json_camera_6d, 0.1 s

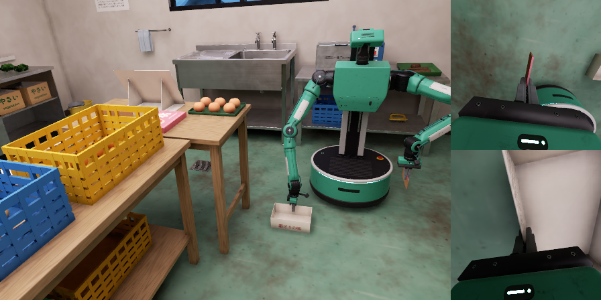R 487 427 2251, 6 90 43, -31 43 -85, 3. L 1035 157 1800, 7 90 43, -94 -8 33, 2. Base. Camera 1435, -7 -90 -43
{"right": {"position": [0.487, 0.427, 2.251], "rotation": [0.950, 0.078, -0.302, -0.306, 0.432, -0.848], "gripper": 0.003}, "left": {"position": [1.035, 0.157, 1.800], "rotation": [-0.333, 0.426, -0.841, -0.940, -0.081, 0.331], "gripper": 0.002}, "base": [0.000, 0.000, 0.000]}

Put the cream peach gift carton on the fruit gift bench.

{"right": {"position": [0.487, 0.424, 2.250], "rotation": [0.950, 0.078, -0.303, -0.306, 0.435, -0.847], "gripper": 0.000}, "left": {"position": [1.035, 0.157, 1.800], "rotation": [-0.333, 0.426, -0.841, -0.940, -0.081, 0.331], "gripper": 0.000}, "base": [0.000, 0.000, 0.000]}
